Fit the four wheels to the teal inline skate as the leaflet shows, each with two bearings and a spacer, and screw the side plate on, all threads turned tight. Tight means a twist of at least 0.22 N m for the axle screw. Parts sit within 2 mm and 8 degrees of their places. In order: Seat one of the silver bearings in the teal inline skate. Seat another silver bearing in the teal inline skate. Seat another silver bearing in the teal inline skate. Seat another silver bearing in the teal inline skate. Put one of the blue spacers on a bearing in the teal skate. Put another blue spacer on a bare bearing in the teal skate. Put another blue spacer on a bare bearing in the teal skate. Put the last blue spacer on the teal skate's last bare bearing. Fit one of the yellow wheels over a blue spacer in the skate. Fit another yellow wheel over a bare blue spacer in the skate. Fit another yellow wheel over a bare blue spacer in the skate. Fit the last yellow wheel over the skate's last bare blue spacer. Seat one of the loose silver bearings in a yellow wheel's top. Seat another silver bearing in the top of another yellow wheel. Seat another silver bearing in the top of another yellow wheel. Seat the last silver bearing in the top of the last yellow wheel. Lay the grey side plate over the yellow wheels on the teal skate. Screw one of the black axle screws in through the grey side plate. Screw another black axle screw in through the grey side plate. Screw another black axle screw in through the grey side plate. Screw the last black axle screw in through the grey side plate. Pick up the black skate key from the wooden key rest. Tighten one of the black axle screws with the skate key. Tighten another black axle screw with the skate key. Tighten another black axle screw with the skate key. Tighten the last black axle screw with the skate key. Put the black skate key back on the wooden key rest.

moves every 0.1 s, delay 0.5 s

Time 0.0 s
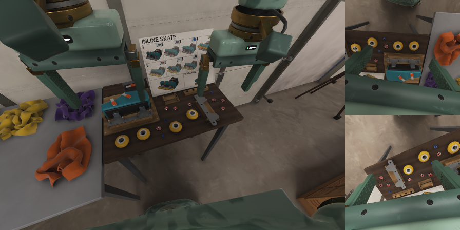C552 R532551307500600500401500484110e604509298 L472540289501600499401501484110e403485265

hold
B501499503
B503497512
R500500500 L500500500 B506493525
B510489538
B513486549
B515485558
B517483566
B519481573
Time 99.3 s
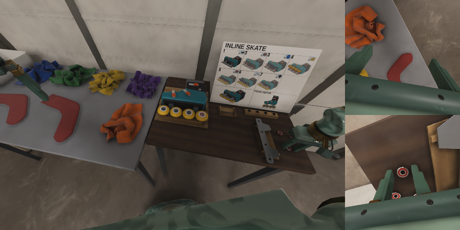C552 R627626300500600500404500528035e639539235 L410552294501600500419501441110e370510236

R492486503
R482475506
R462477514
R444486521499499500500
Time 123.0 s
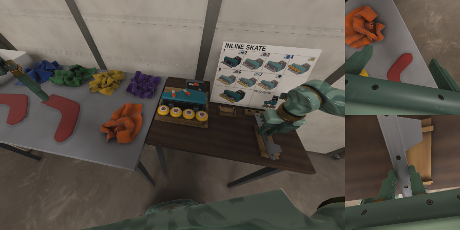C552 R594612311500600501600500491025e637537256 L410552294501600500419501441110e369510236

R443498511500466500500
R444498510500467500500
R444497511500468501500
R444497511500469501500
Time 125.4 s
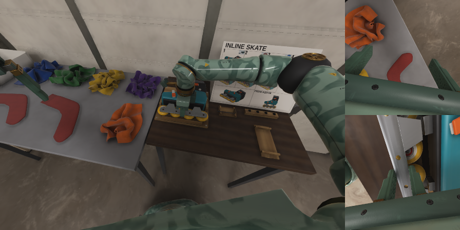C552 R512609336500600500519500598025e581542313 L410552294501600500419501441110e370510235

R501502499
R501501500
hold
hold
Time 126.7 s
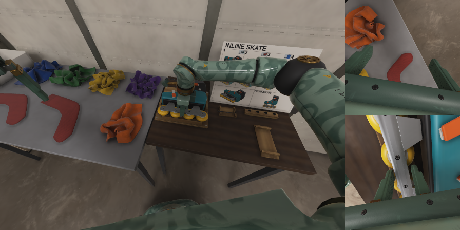C552 R512612340500600500519500598033e579544313 L410552294501600500419501441110e370510235

R563492506499480500500
R568505507499478499500
R569511506500476499500
R570512506500474500500
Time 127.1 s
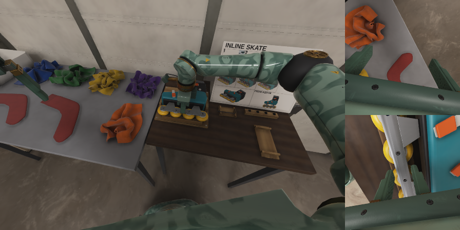C552 R513605340500600501518500598033e581540313 L410552294501600500419501441110e370510235

R570512506500473500500
R570512507500473499500
R569512507499474499500
R569511507499476499500
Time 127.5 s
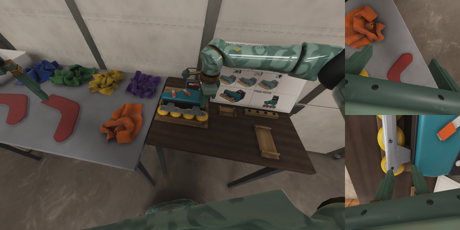C552 R537601342500600500492500600033e599534306 L410552294501600500419501441110e369510235

R568511507500478499500
R565513506500480499500
R547518504500486500500
R527521502500492499500
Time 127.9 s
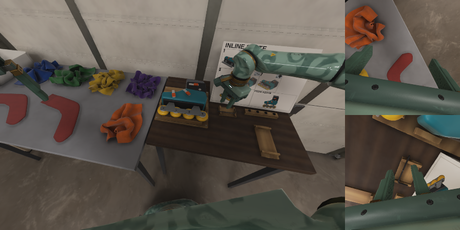C552 R566606346499600501455499589033e616534294 L410552294501600500419501441110e369510236

R511515501
R503505500501499499500
hold
hold
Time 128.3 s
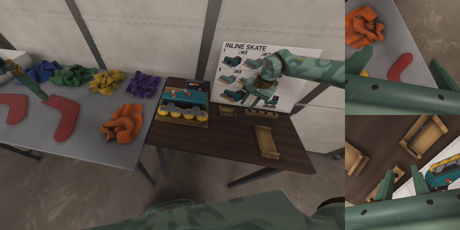C552 R594611349500600500429500570033e623536285 L410552294501600500419501441110e369510236

hold
hold
R499504500500501500493
R498508501
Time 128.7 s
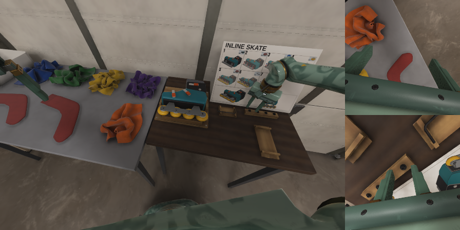C552 R602618349500600500424500565033e624538284 L410552294501600500419501441110e370510235

R498510501
R499508500
R500504499
R500501499500501501500
hold
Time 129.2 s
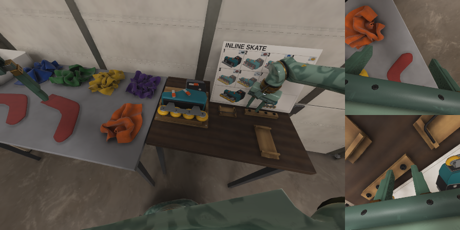C552 R602618350500600500424500565029e624538284 L410552294501600500419501441110e370510236

R500500500500500500500
R500500500500500500474
hold
R500499499
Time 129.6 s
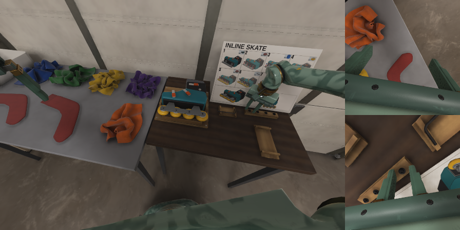C552 R601621350500600500424500565026e623539285 L410552294501600500419501441110e370510235

hold
hold
hold
R500493500
